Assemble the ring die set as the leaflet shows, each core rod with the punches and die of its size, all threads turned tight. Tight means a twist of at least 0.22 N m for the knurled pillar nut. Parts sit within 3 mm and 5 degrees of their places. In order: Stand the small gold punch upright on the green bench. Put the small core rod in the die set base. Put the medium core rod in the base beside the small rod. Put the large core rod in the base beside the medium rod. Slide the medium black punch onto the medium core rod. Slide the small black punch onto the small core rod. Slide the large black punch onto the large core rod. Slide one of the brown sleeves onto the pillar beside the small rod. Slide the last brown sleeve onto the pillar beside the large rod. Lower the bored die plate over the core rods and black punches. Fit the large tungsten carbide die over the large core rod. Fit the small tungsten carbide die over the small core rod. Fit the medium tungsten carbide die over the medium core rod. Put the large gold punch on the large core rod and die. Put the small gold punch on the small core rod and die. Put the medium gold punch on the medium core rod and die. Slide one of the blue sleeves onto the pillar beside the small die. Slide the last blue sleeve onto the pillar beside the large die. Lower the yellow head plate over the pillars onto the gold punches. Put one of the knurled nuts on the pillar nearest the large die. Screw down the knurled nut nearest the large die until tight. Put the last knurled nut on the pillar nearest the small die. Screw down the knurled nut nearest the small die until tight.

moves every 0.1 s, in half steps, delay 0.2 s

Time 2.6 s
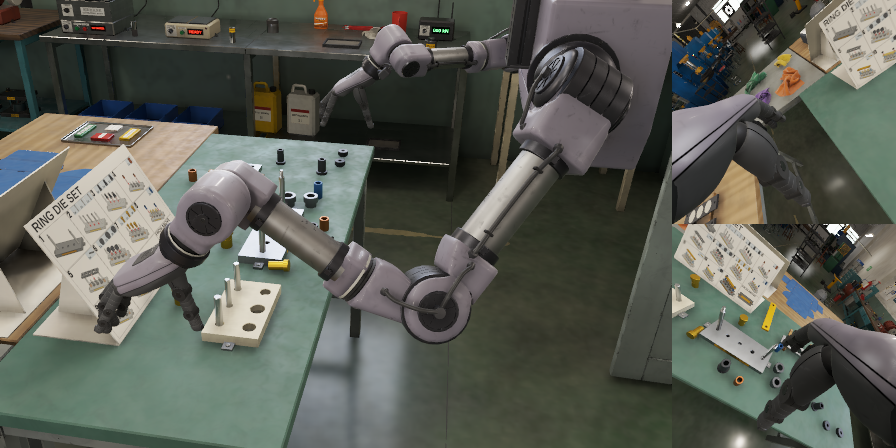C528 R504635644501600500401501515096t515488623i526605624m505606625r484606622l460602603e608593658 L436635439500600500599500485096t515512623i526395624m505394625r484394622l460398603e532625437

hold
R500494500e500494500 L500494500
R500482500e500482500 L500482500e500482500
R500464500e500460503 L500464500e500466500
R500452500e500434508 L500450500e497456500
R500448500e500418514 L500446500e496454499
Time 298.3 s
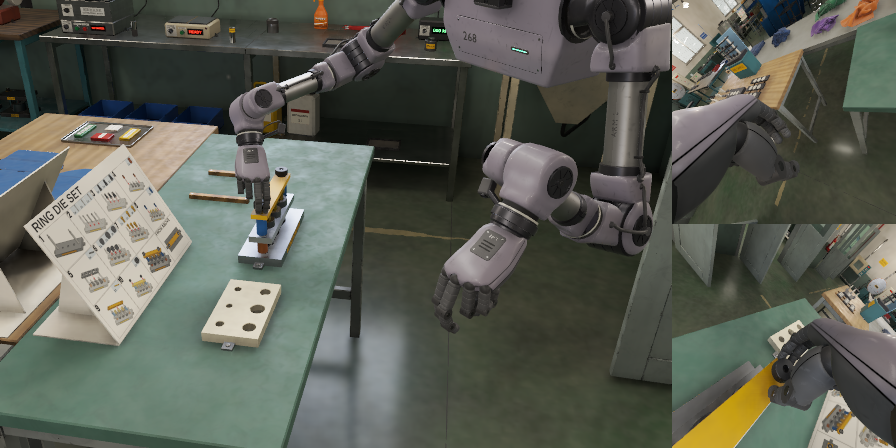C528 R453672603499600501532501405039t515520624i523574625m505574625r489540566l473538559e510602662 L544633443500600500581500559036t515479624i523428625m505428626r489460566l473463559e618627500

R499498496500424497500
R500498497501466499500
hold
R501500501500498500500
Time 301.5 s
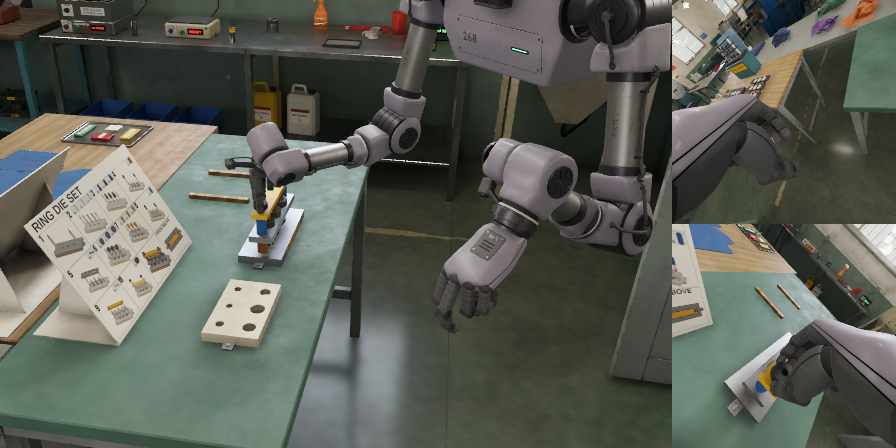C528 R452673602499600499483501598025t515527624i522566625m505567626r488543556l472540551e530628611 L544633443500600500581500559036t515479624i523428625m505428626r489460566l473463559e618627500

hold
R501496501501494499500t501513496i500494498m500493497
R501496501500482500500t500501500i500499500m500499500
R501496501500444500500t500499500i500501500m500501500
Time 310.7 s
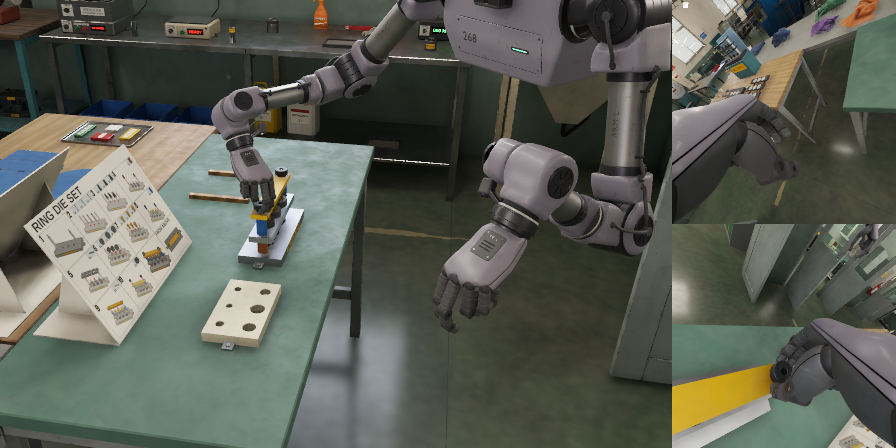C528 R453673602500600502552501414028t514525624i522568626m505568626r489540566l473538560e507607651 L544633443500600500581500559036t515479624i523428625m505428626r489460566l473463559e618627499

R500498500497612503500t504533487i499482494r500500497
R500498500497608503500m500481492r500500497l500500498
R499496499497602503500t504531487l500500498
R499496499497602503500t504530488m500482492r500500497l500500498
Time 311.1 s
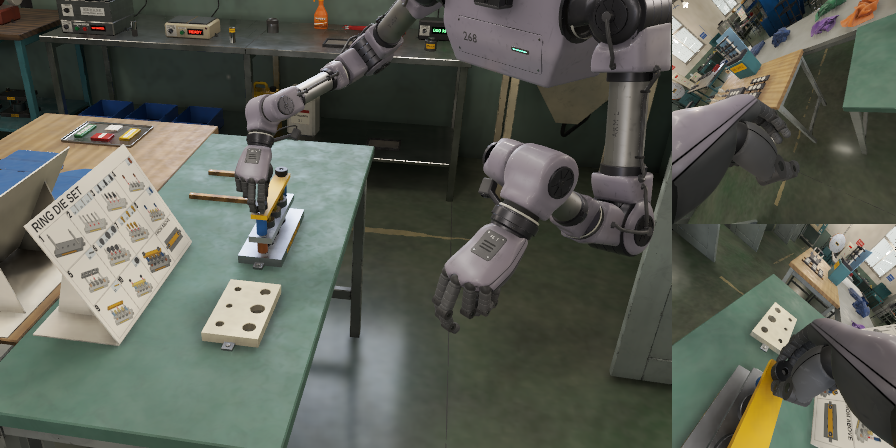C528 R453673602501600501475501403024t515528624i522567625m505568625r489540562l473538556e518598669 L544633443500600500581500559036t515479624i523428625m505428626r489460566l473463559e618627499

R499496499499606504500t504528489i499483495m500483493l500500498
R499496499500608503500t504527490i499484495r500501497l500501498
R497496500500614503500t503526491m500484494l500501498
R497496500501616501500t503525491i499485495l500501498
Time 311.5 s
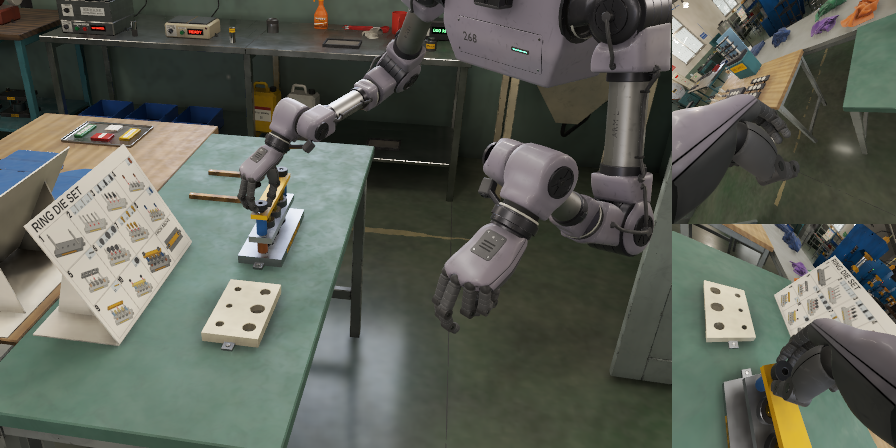C528 R453673602501600500422501437024t515528624i522567625m505568625r489540559l473538554e535607666 L544633443500600500581500559036t515479624i523428625m505428626r489460566l473463559e618627499

R497496500503618503500t503524492m500485494r500501499
R496496501503618503500i499485496l500501499
R497496503501616501500i499486496r500501499
R497496503503616500500t502524492m500486494r500501499l500501499
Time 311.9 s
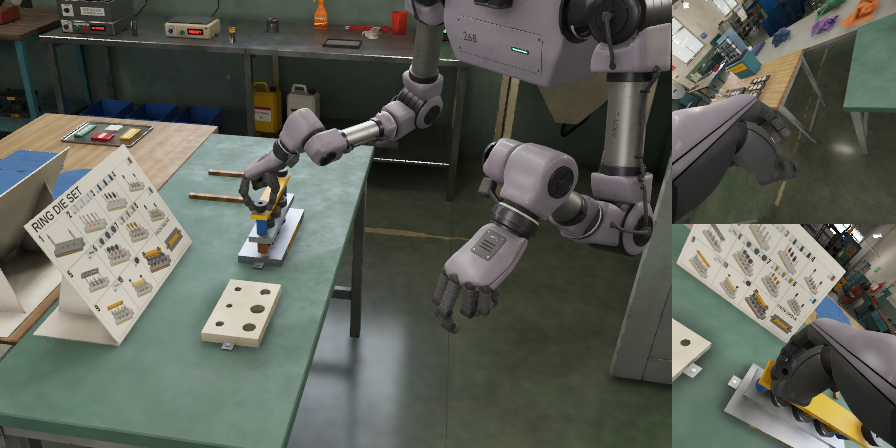C528 R453673601500600499403501524025t515528624i522567625m505568626r488542557l473539552e547623642 L544633443500600500581500559036t515479624i523428625m505428626r489460566l473463559e618627499

R497496503503614500500
R499496501503618500500t502524492i499487496m500487495
R500496503500612500500
R500496503501578499500
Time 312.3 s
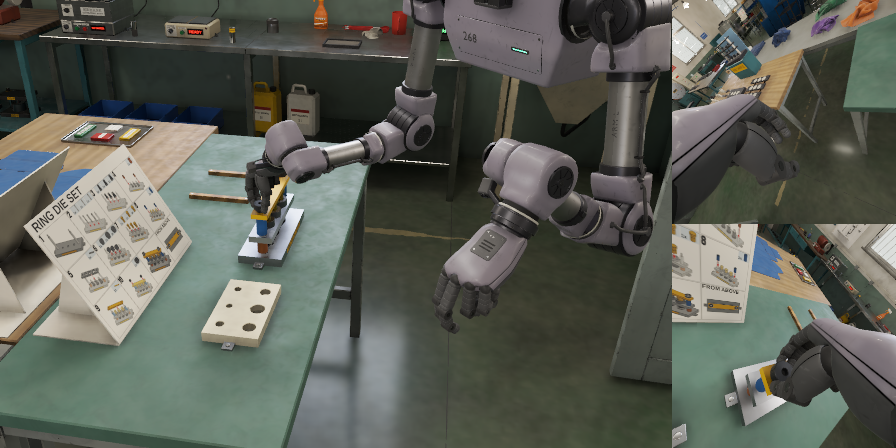C528 R452673602500600499452501588025t515527624i522567625m505567625r488543556l472540551e540628619 L544633443500600500581500559036t515479624i523428625m505428626r489460566l473463559e618627500

R500496503501534499500
R501496501t502522493i499488497m500488495
Rm500487495
Rt502520494i499489497m500489496
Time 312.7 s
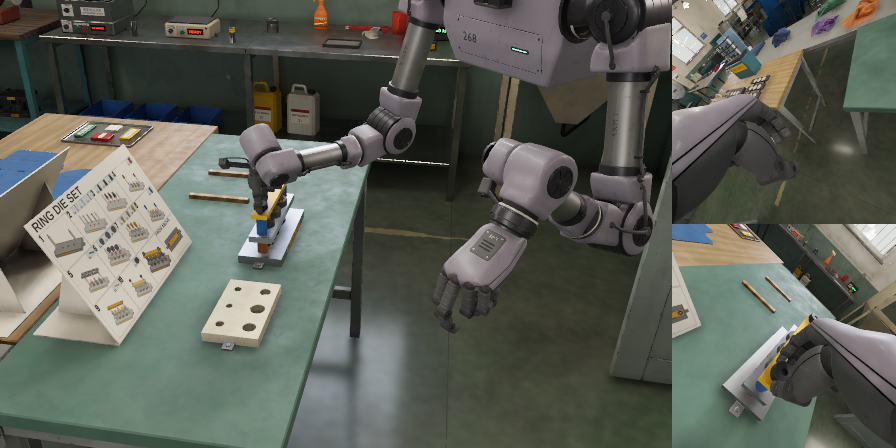C528 R452673602500600500496500600025t515527624i522567625m505567626r488543555l472540551e528627610 L544633443500600500581500559036t515479624i523428625m505428626r489460566l473463559e618627499

R501496501500494500500t501509498i500495499m500495498
R501496501500486500500t500500499i500500499m500501500
R501496501500454500500t500499500i500501500
R501498499501414499500i500501500m500501500
R504500499501390499500t499500500i500501500m500501500
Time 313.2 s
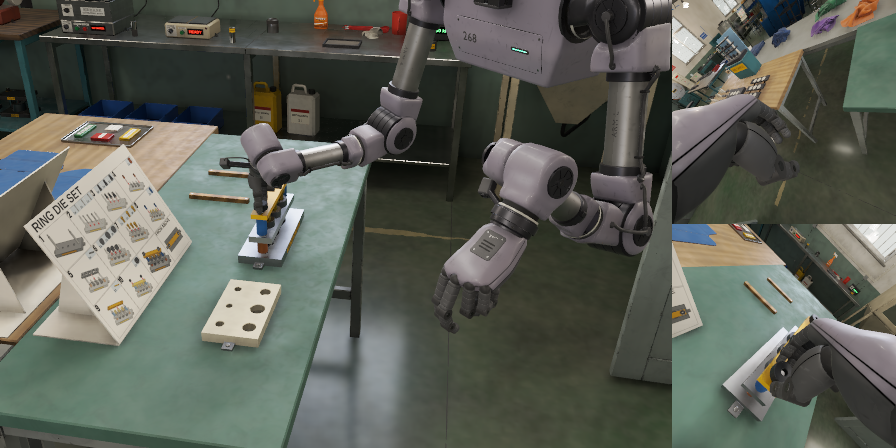C528 R452673602500600500492500600027t515525624i522567626m505568626r488543555l472540551e529628610 L544633443500600500581500559036t515479624i523428625m505428626r489460566l473463559e618627499

R504500499500384500500t500499500i500502500m500502500
R503500500499382501500t500495500i501506500m500506500r500499502l500499502
R501500501499382501500t500494500m500505500r500499505l500499504
R503500500499382501500t500497500i500503500r500499505l501498506
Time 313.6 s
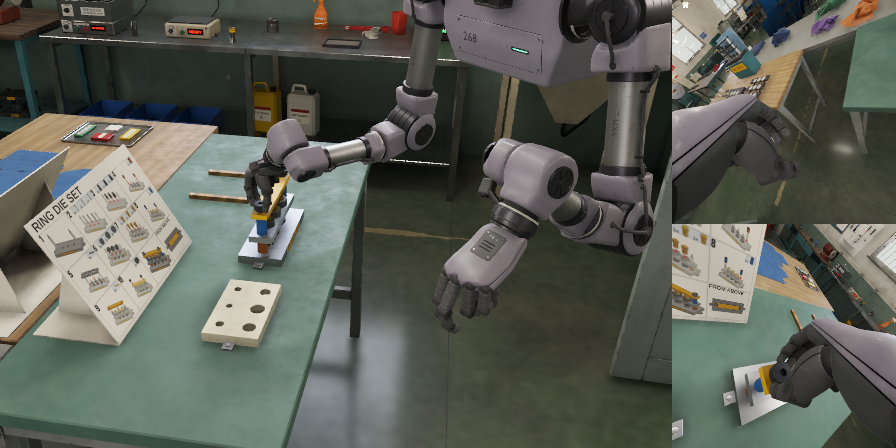C528 R452673602501600500431500572031t515524624i522569626m505570626r488543555l472540551e542628622 L544633443500600500581500559036t515479624i523428625m505428626r489460566l473463559e618627499

R503498500499380501500m500500499r500499505l500498505
R503498500499382501500r500499505l500499504
R503498500497382500500r500499505l500500503
R503498500497386500500
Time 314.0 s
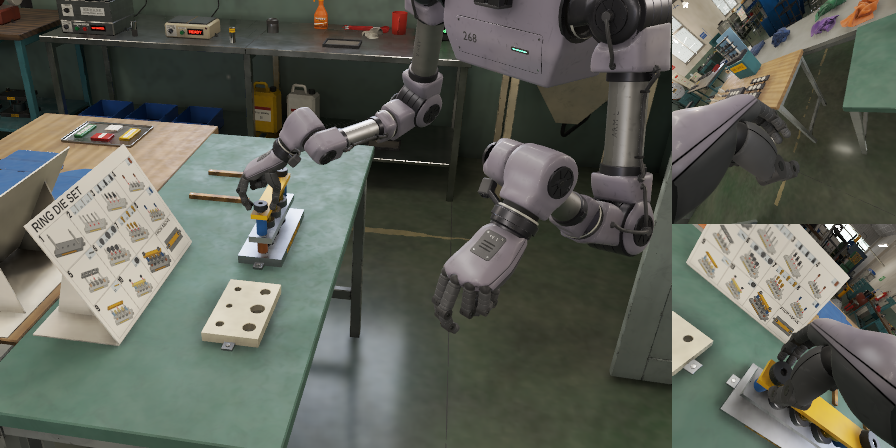C528 R453673602500600501400500498040t515519624i523574626m505574626r488541561l473538556e546621646 L544633443500600500581500559036t515479624i523428625m505428626r489460566l473463559e618627499

R501498501499390499500
R499500501499394499500
R496500501499396499500
R499500501499396499500
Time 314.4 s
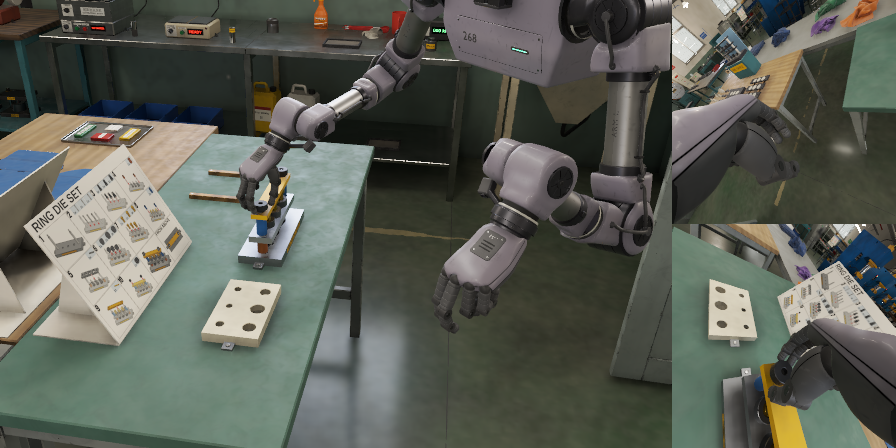C528 R453673602500600502432501427039t515519624i523574626m505574625r489540566l473538559e532605668 L544633443500600500581500559036t515479624i523428625m505428626r489460566l473463559e618627499

R500498500497390497500
R499496499497384497500
R499496499499382496500
R500498497500384497500
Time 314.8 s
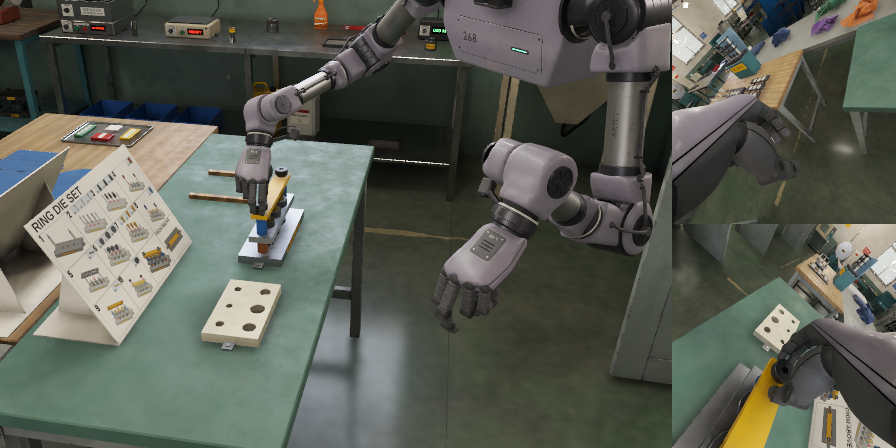C528 R453673603499600502490502401039t515519624i523574626m505574625r489540566l473538559e515599667 L544633443500600500581500559036t515479624i523428625m505428626r489460566l473463559e618627499

R500500497500382497500
R500498497500400497500
R501498496501442496500
hold
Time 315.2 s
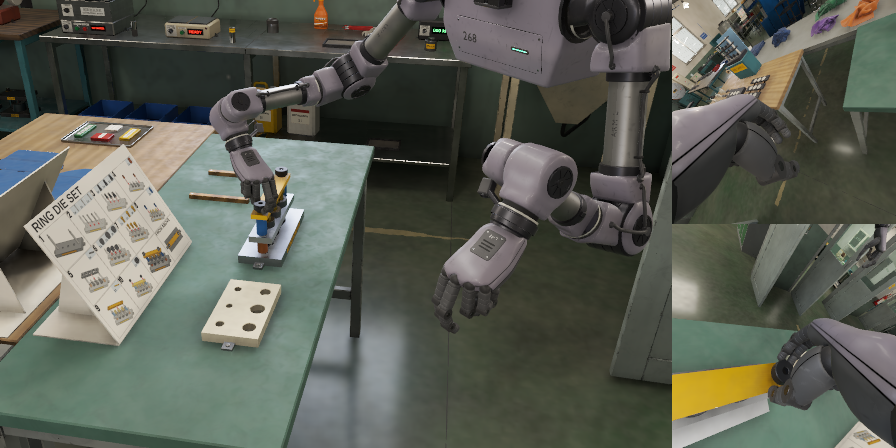C528 R453673603499600500574501433039t515519624i523574626m505574625r489540566l473538559e505609647 L544633443500600500581500559036t515479624i523428625m505428626r489460566l473463559e618627500

hold
hold
hold
hold
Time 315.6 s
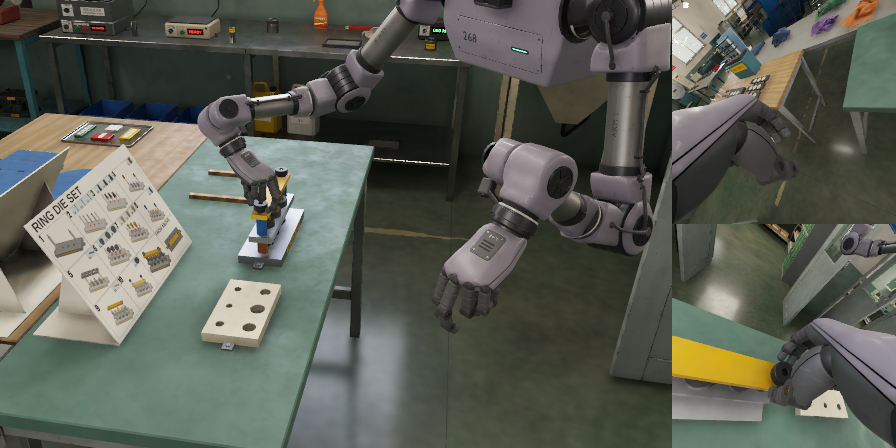C528 R453673603501600500589499453039t515519624i523574626m505574625r489540566l473538559e503612638 L544633443500600500581500559036t515479624i523428625m505428626r489460566l473463559e618627499

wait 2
R499502499499506501500t500503500i500496499m500498500
R500502500499518501500t500506500i499494499m500494500
R501500501501554501500t500509500m500491500
R501500501500590500500t500506500i500496500m500496500
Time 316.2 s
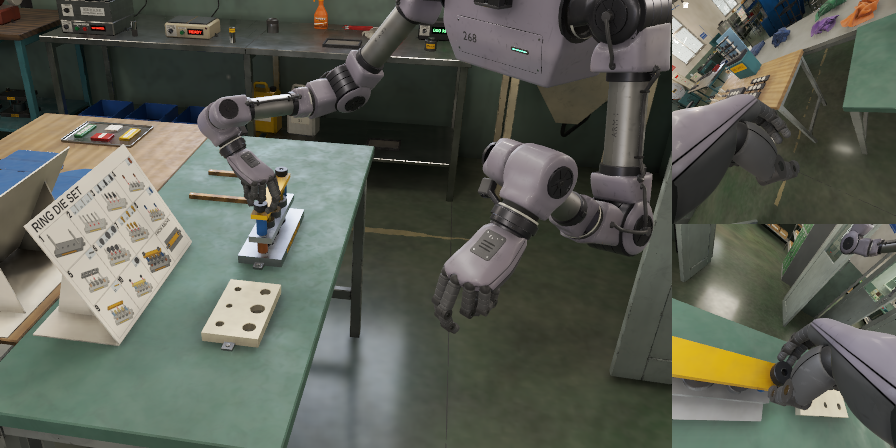C528 R453673602500600500588500452038t515520624i523573626m505574625r489540566l473538559e503612638 L544633443500600500581500559036t515479624i523428625m505428626r489460566l473463559e618627499

R501500501499610501500t500499500i500501500
R503500500499616501500t502512497i500495499m500495498r500500499l500500499
R503500500497616503500t503524492i499488497m500487495r500500497l500500497
R500498500497614503500t504533487i499484496m500482493
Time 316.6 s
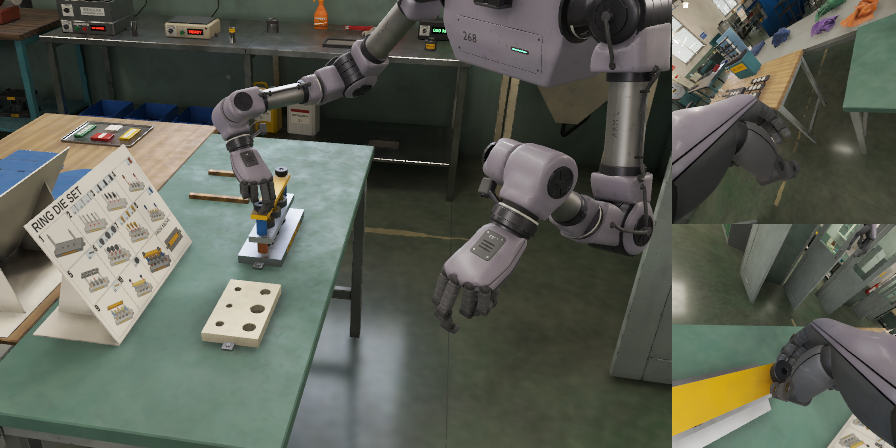C528 R453673602500600501550501414029t514525625i522569625m505569626r489540566l473538559e508606655 L544633443500600500581500559036t515479624i523428625m505428626r489460566l473463559e618627499

R501498499497610503500i499485495r500500497
R500496497497602503500i499483495m500481493r500500497l500500498
R500496497496602504500l500500498
R499496496497602503500t503531487i499484495m500481492r500500497l500500498
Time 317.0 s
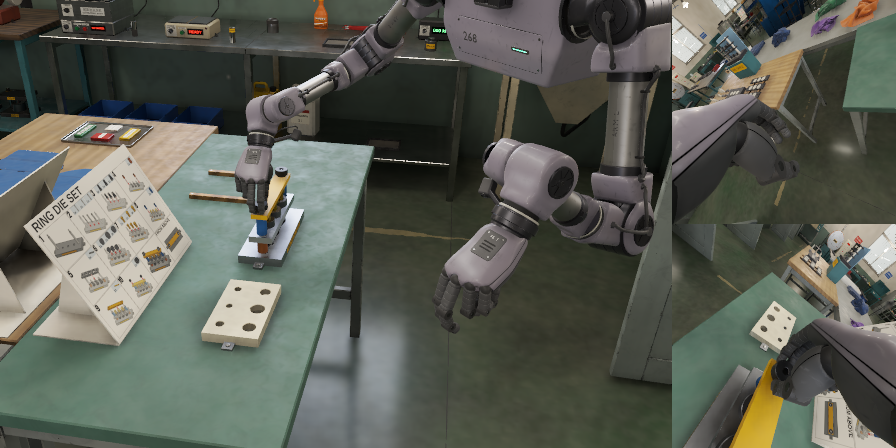C528 R453673602501600502482502402025t515529624i522568625m505569625r489540563l473538557e520599670 L544633443500600500581500559036t515479624i523428625m505428626r489460566l473463559e618627499

R499496496500606503500t503530488i499485495m500482492l500501498
R497496497500612503500t503529489m500482493r500501497l500501498
R499496499501618504500t503528489i499486496m500483493l500501498
R497496500501620501500t503527490i499487496r500501498l500501498
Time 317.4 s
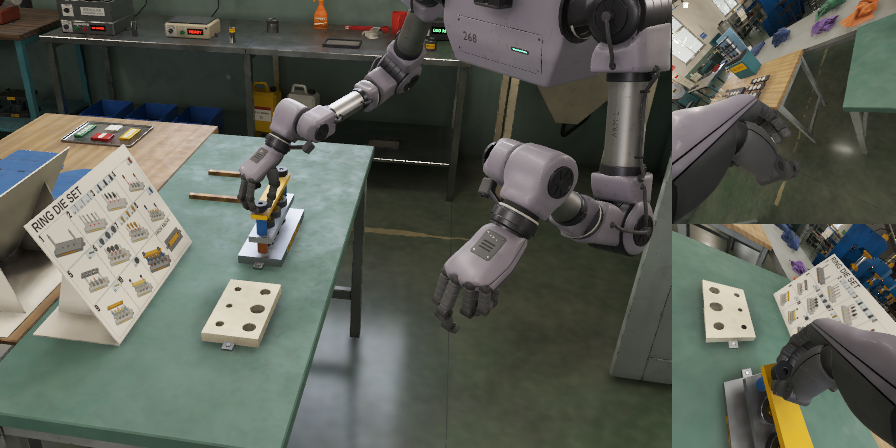C528 R453674602502600500416501446024t515528624i522567625m505569626r489540559l473538554e538610663 L544633443500600500581500559036t515479624i523428625m505428626r489460566l473463559e618627499

R497496500501616501500t503526490m500484493r500501498
R497496500501616501500l500501499
R499496501503616500500t503525491i499487496m500484494r500501499l500501499
R499496501503616500500
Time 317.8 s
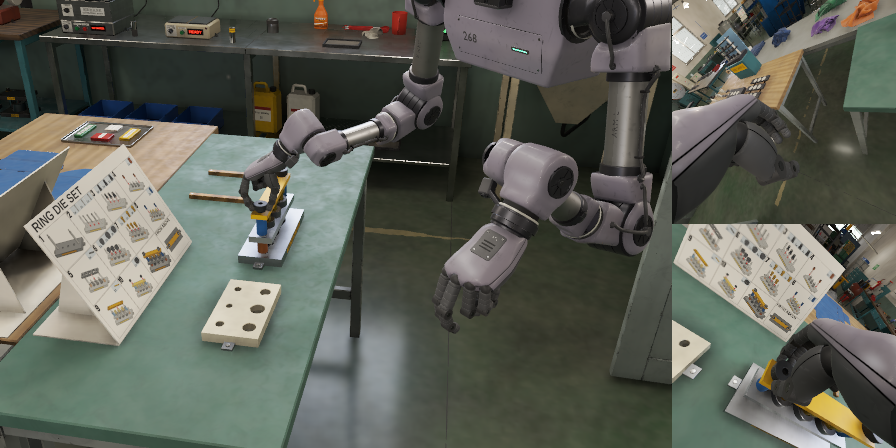C528 R453674601501600499403501526025t515528624i522567625m505569626r488542557l472539552e547624638 L544633443500600500581500559036t515479624i523428625m505428626r489460566l473463559e618627499

R499496501503618500500
R499496501503618500500
R500496503503596500500t502525491
R501496501501554499500
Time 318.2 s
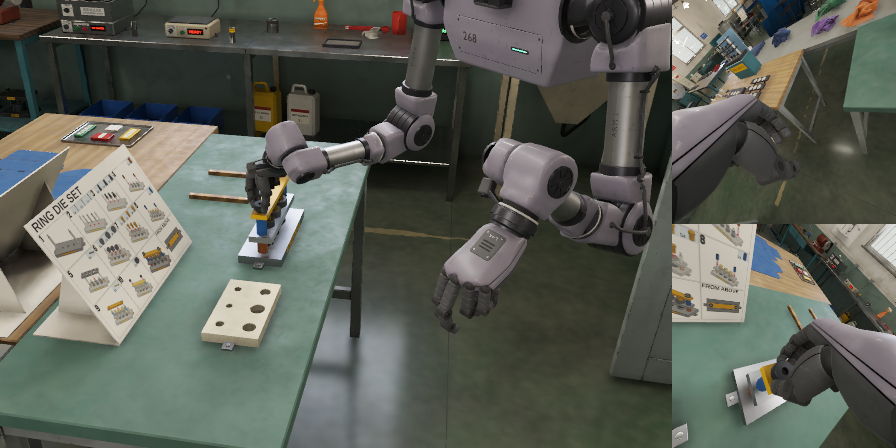C528 R452674601500600499453501589025t515528624i522567625m505569626r488543556l472540551e538629616 L544633443500600500581500559036t515479624i523428625m505428626r489460566l473463559e618627500

R501496501
Ri499488496
hold
R501496501501496499500t501514496i500493498m500491497
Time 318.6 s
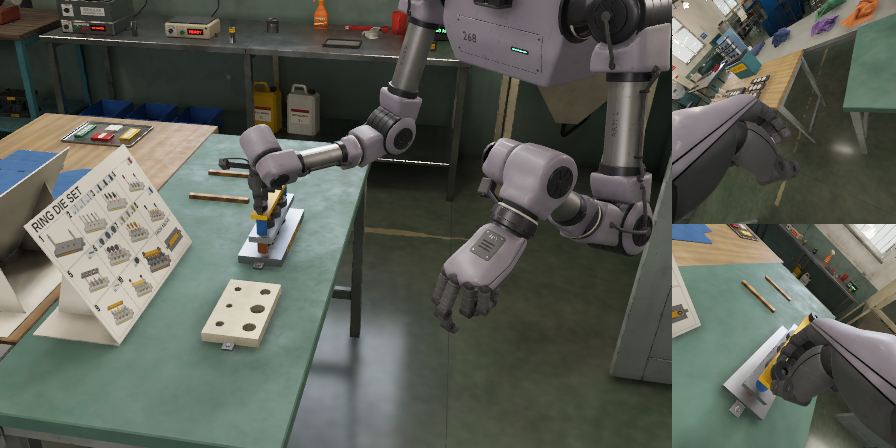C528 R452674602500600500497500600025t515528624i522567625m505568626r488543556l472540551e528627610 L544633443500600500581500559036t515479624i523428625m505428626r489460566l473463559e618627499

R501496501501490499500t500501500i500499500m500499500
R503496500500468500500t500499500i500501500m500501500
R503496500500428500500
R504500499500396500500t499500500i500501500m500501500
